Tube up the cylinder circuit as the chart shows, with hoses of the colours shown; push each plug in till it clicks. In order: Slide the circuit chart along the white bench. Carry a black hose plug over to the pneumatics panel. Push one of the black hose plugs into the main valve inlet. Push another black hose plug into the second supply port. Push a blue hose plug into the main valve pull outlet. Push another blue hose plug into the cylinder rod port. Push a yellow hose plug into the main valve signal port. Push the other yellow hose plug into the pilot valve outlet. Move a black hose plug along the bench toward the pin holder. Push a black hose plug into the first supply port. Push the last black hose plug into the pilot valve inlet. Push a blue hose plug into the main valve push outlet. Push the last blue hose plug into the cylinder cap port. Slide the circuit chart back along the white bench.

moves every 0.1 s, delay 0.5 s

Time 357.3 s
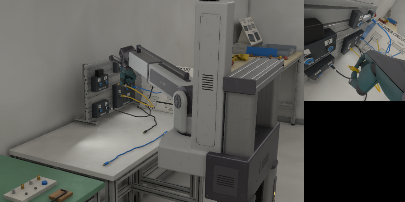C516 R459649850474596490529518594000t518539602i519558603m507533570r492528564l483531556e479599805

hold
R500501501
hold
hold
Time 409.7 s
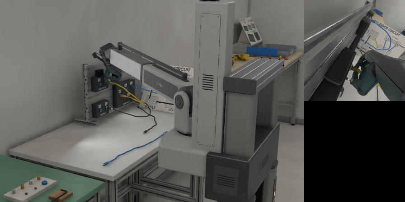C516 R440648859472596497553518583000t515541602i519559605m507533570r492529565l483531557e455598814

Rt505518488i506478481
hold
hold
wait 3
R498498500
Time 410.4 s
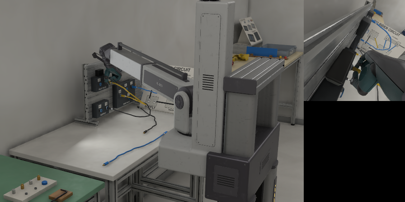C516 R440648859472596497553518583000t515541602i519559605m507533570r492529565l483531557e455598814

R501499499
R501499499
R501498499
hold
hold
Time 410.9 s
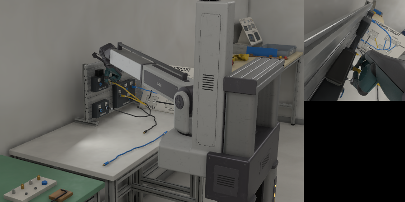C516 R440648859472596497553518583000t514541602i519559605m507533570r492529565l483531557e455598814

hold
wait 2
R502498499
hold
R502498498
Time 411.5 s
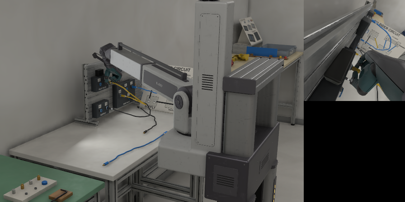C516 R440648859473596497552518583000t516540602i519558605m507533570r492529565l483531557e455598814

hold
hold
hold
Rt503518489i506479480
hold
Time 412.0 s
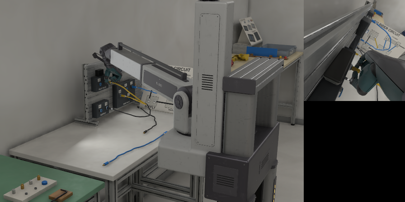C516 R441648859473596497552518583000t516540602i519558605m507533570r492529565l483531557e456598814

hold
Rt501510495i503488492r500500499l501500500
Rt500501500i500500501r500500499l500500499
Rt500499500i500501501r499500500l500500501
R502499499r499500500l500500501
Rt500499499i500500499r500500501l500500501
Ri500500499r501500500
Rt499495499i499504499m500500501
Rt500491501i499508499m500502505r500501506l500500505
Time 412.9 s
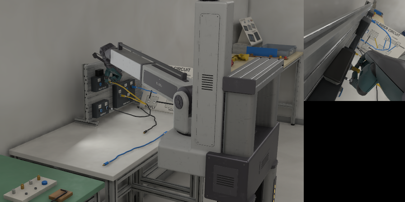C516 R441648859473596496552518583000t516539602i519559605m507533570r492529564l483531556e456598814

Rt500488502i499509500m500501510r499501507l500499507
Rt501493502i499505500m500500510r499501505l500500507
Ri500501500m500502509r499502507l500501507
Ri500499500r500500505
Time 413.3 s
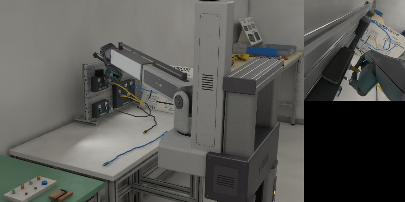C516 R441648858473596497552518583000t517538603i518561606m507533570r492529565l483531557e456598814

Rm499503505r500501504l500502504
Rr500501502l500501502
Rl500501502
Rm500500502l500500502
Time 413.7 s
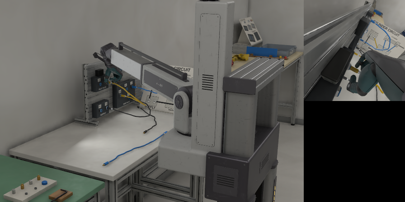C516 R441648858473596497552518583010t516527604i517570605m507533578r492530572l482530563e456598814

hold
R503493499l500500502
R510481497500499500500
R518477492501495500500
